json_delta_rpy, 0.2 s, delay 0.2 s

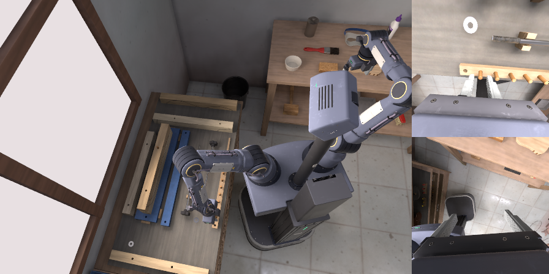R 354 -371 400, 0 0 -100, 0 -100 0, 110. L -73 417 61, -8 -20 -98, 92 -38 0, 28. Base. Camera -368 391 1517, 46 -1 -89, -20 -98 -9

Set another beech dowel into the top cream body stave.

{"left": {"position": {"x": -0.2, "y": -0.2, "z": -0.6}}}
